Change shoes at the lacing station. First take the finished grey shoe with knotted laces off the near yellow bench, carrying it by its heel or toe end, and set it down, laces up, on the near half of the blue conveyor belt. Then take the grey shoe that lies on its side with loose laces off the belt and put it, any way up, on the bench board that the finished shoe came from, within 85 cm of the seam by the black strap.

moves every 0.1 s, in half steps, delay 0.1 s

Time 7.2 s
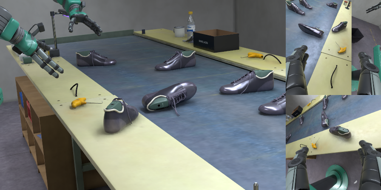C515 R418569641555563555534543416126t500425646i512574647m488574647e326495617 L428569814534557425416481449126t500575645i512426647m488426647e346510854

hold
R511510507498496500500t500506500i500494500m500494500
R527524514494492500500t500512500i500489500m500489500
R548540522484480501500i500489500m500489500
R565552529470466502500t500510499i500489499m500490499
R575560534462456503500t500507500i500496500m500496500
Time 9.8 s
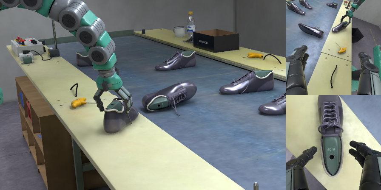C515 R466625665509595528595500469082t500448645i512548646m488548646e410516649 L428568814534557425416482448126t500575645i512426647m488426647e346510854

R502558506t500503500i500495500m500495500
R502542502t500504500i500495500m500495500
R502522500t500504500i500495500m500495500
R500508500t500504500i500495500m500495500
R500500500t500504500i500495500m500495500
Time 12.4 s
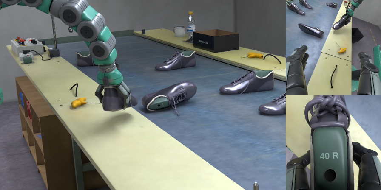C515 R467619667509596527595500468060t500459645i512536647m488535646e410514651 L428568814534557425416481448126t500575645i512426647m488426647e346510854

hold
R500496498504500500500
hold
R512496503504502500500
R531496508504506500500
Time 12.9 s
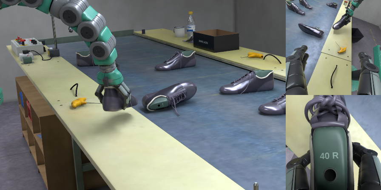C515 R467619667509596528595500468060t500459645i512536647m488535646e410514651 L428568814534557425416481448126t500575645i512426647m488426647e346510854

R553496512502518498500
R574496516502534498500
R588496521504548498500
R596496522504556496500
R602494524504558496500
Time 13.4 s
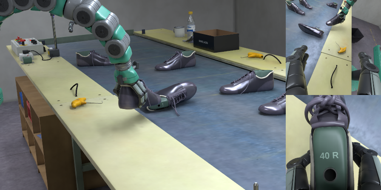C515 R486619671517595525582501443060t500459645i512536647m488535646e419519657 L428568814534557425416482448126t500575645i512426647m488426647e346510854

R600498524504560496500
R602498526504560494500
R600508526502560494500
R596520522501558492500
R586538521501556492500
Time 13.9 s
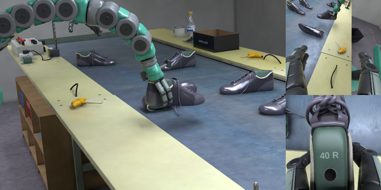C515 R513621678528595513540501408060t500459645i512536647m488535646e433530669 L428569814534557425416482448126t500575645i512426647m488426647e346509854

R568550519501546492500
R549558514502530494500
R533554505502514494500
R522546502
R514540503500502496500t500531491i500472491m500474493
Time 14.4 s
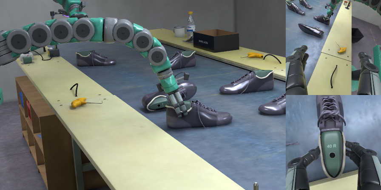C515 R528635681533594505512501401051t500463644i512532646m488532646e444550676 L428568814534557425416482448126t500575645i512426647m488426647e346510854

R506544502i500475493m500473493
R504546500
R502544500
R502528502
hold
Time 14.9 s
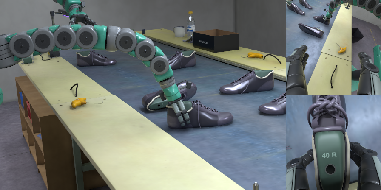C515 R530643682534594504511501401059t500459645i512536647m488535647e446557676 L428568814534557425416482448126t500575645i512426647m488426647e346510854

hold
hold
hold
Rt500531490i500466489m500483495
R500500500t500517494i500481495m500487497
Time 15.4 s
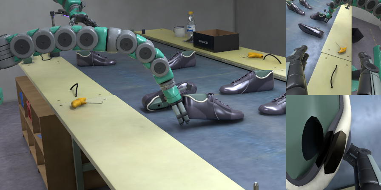C515 R530644682534594504511501401005t500489638i512514642m488509640e446558676 L428568814534557425416481448126t500575645i512426647m488426647e346510854

R502504500498500500500t500511497i500486496m500489498
Rt500496506i500503505m500502504
R500504500t500463516i500537513m500530511
Rt500435511i500556511m500557509
Rt500431503i500561502m500557504
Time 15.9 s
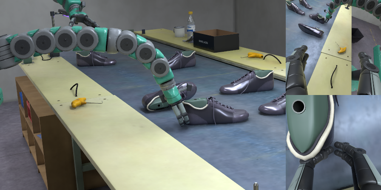C515 R530644682534594504511500401019t500483647i512520649m488517648e446559677 L428568814534557425416481448126t500575645i512426647m488426647e346510854

R500504500t500443490i500543495m500547497
R500506498t500466486m500538490
Rt500491496m500519495
Rt500505502m500506498
R498492500t500510505m500497501
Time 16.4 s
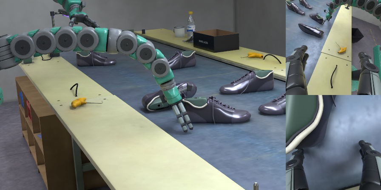C515 R530645682534594504511500401126t500416641i512573647m488579645e446559677 L428568814534557425416481448126t500575645i512426647m488426647e346510854

R494472498
R488444499
R484416499
R480402506
R474396524500498500500
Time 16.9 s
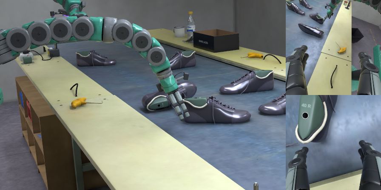C515 R527631682535594504511500401126t500425645i512574647m488574646e443549677 L428568814534557425416481448126t500575645i512426647m488426647e346510854

R468412553500494500500
R469442583500492500500
R470466605502492500500
R469482615502490498500
R469488617500490498500
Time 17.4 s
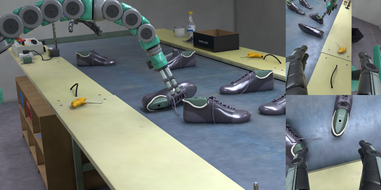C515 R519613701536593506517500401126t500425645i512574647m488574646e434532687 L428568814534557425416481448126t500575645i512426647m488426647e346510854

R471492617500490498500
R473498615502490498500
R473504609502492498500
R474508598502494498500
R479510584502494498500
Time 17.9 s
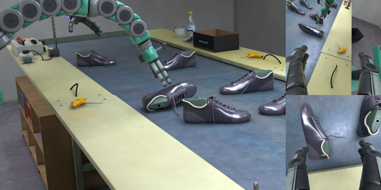C515 R511612732538592510525500403126t500425645i512574647m488574646e427529707 L428568814534557425416481448126t500575645i512426647m488426647e346510854

R484512570
R488510549
R491508535
hold
R500500504
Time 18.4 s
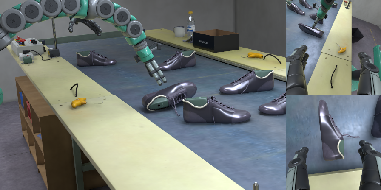C515 R508615747539592511527500404126t500425645i512574647m488574646e425531717 L428568814534557425416481448126t500575645i512426647m488426647e346510854

hold
hold
R506522502500498498500t500505500i500496499m500494500
R512548503i500495499
R518568505500498500500m500494500
R523576506500498500500t500504500i500496500m500495500e530568498
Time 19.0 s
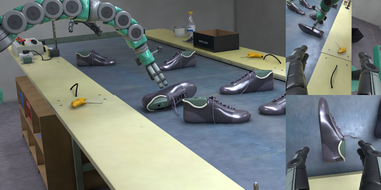C515 R509620747539591511527500404124t500428646i512570647m488570646e426535718 L428568814534557425416482448126t500575645i512426647m488426647e346510854

R523576506t500504500i500495500m500494500
R520568504t500504500i500494500m500494500
R516548505t500503500i500495500m500495500
R510534503t500503500i500495500m500495500
R506514502t500503500i500495500m500495500 L500500500
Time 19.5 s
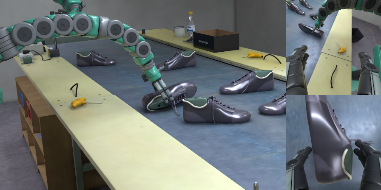C515 R515638749538592511528500404111t500434646i512563647m488561646e434551718 L428568814534557425416482448126t500575645i512426647m488426647e345510854

R502504500t500503500i500495500m500494500
Rt500504500i500495500m500494500
Rt500504500i500495500m500499500
Rt500504499i500495500
Rt500504499i500495500
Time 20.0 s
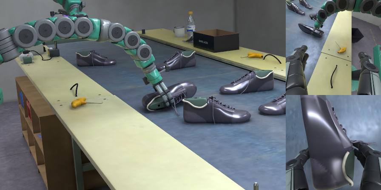C515 R516640749539591511528500404099t500439646i512556646m488556646e435553718 L428568814534557425416481448126t500575645i512426647m488426647e346510854

Rt500504500i500495500
Rt500504500i500495500
Rt500500501i500499500m500498500
Rt500512501i500490500m500488501
Rt500526500i500480500m500478501
Rt500537496i500472498m500470499
hold
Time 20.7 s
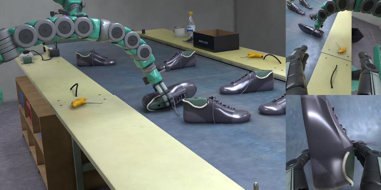C515 R516640749539591512528500404091t500445646i512550646m488555646e435553718 L428569814534557425416481448126t500575645i512426647m488426647e346510854

Rt500537495i500473497m500469498
R500496500
R500484500
R498466498
R494446495
R491436491
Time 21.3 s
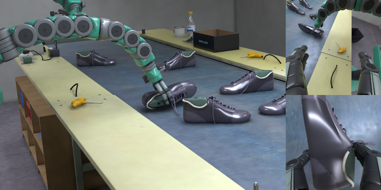C515 R515637749539592511528500404089t500445646i512549647m488555646e434551718 L428569814534557425416481448126t500575645i512426647m488426647e346510854

R487432487
R483440487
R485454487
R489470489t500539494i500471496m500468498
R493484493
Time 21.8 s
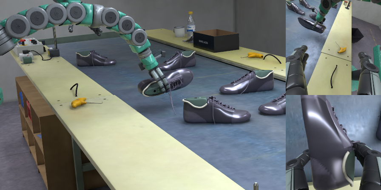C515 R512623746539591511528500404089t500445646i512549647m488555646e429538716 L428568814534557425416481448126t500575645i512426647m488426647e346510854

hold
hold
hold
hold
hold
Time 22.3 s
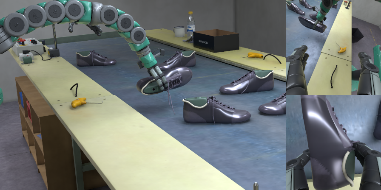C515 R511621745539592511528500404089t500446646i512549646m488555646e428537716 L428569814534557425416481448126t500575645i512426647m488426647e346510854

R498496500502500498500
hold
hold
hold
R500494500
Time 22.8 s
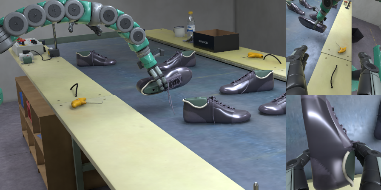C515 R511621745539591512528500404089t500446646i512549646m488555646e428536716 L428569814534557425416481448126t500575645i512426647m488426647e346510854

hold
hold
hold
hold
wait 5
R485492487502502500500
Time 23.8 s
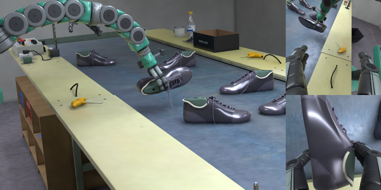C515 R511621745539591511528500404089t500446646i512549646m488555646e428536716 L428569814534557425416481448126t500575645i512426647m488426647e346510854

R466490471502508500500
R448488454500520500500
R435490445500534500500
R423488436500544500500
R418492432500548502500
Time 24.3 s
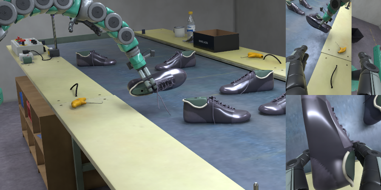C515 R499620734541591505510501400089t500446646i512549646m488555646e418527715 L428568814534557425416481449126t500575645i512426647m488426647e346510854

R418494428498550502500
R420494428498552502500
R418496430500550502500
R418498428498550502500
R420500430498550502500
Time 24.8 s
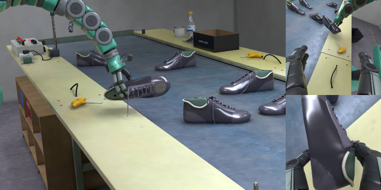C515 R477619715539591487465502407089t500446646i512549646m488555646e400518719 L428568814534557425416481449126t500575645i512426647m488426647e346510854

R420504430498550502500
R429510440498538502500
R435520445498524502500
R448524456498512502500
R461528465
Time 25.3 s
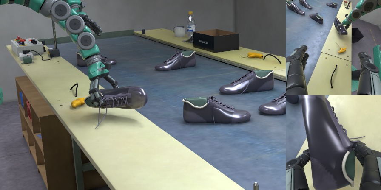C515 R457623697532591475436501424089t500446646i512549646m488555646e389517722 L428568814534556425416481448126t500575645i512426647m488426647e346510854

R474526480500502500500
R481524486
R487522491
R494518495
R496508498
